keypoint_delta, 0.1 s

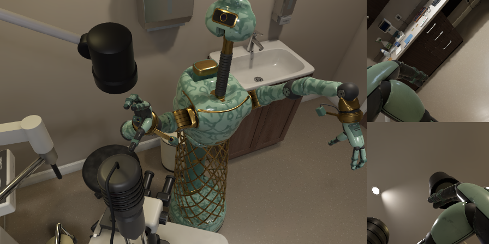R -91 415 381, -23 -27 -93, 7 -96 26, 81, tips 13 -10 103, 18 89 104, 3 90 105. L 519 677 528, 0 100 0, -39 0 92, 81, tips 13 10 103, 18 -89 104, 3 -90 105. Camera 1891, 2 72 69, 100 -3 0

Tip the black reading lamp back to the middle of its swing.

R499492502501499500501499500t500500500i500500500m500500500 L500500500501500500501500500
